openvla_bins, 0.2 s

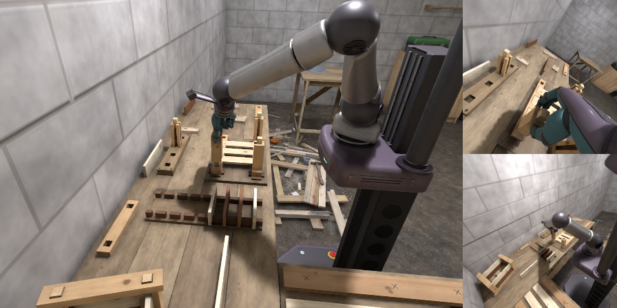R -52 -62 986, -14 85 51, 8 -51 86, 31, tips 15 24 124, 24 70 125, 6 69 125, -10 43 56, -22 42 51. Base. Camera 606, 3 -86 -51

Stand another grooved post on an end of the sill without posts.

128 131 130 128 128 127 43 128 128 128 128 128 128 128 128 128 128 128 128 128 128 128 128 128 128
